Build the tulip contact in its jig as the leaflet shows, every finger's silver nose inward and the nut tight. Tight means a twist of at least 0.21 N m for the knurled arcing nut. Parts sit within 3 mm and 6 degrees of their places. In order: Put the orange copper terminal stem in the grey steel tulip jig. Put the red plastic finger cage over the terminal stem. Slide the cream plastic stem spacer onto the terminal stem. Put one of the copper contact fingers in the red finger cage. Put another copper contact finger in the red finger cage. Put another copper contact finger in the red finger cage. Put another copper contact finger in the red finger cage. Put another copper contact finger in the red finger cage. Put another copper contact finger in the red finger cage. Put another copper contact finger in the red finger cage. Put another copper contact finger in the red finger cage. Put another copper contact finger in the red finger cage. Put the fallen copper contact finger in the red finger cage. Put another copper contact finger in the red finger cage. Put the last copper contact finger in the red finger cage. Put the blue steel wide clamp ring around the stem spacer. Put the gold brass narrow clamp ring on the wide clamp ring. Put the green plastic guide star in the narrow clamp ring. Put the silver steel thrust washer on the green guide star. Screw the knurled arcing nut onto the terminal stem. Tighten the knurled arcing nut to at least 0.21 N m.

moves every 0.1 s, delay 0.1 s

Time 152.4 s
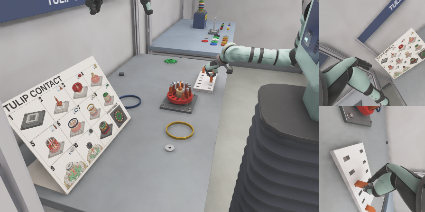C531 R572625542523584550405508529004t515527605i514548606m505538553e653581490 L481516362500600500598500482081t513510603i518411604m503411605e532495292

Rt500498499i500502499
Rt500497500i500503500
Rt499492500i500510500m500499503
Rt498494500i499509500
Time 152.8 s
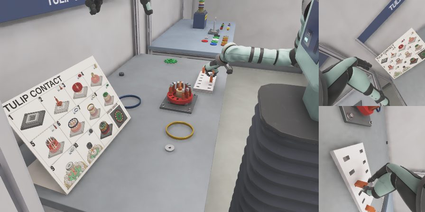C531 R572625542522584550405508529009t515524605i514552606m505538553e653581490 L481516362500600500598500482081t513510603i518411604m503411605e532495292

Rt498496500m500499506
Rm500500505
Rm500500503
Rm500500502
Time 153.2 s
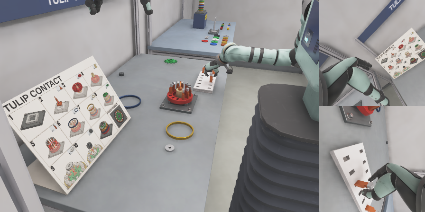C531 R572625542522584550405508529016t513519605i513559606m506537560e653581490 L481516362500600500598500482081t513510603i518411604m503411605e532495292

Rm500500502
hold
Rm500500502
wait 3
R501495500
R501489499
R501485499
